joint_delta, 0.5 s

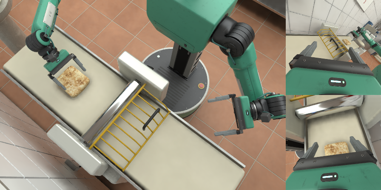R joints 75 59 -66 101 -64 72 -50, 588 -220 1011, 3 69 -72, 100 -4 1, 110. L joints 7 40 48 138 -79 84 9, 403 356 1147, 70 -68 -22, -61 -73 32, 110. Torso joints 583. Camera 724 290 1968, -26 -22 -94, -62 78 -1

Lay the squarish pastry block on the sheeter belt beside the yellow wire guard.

R523508448475517506454500 L498497501501499501497500 T501
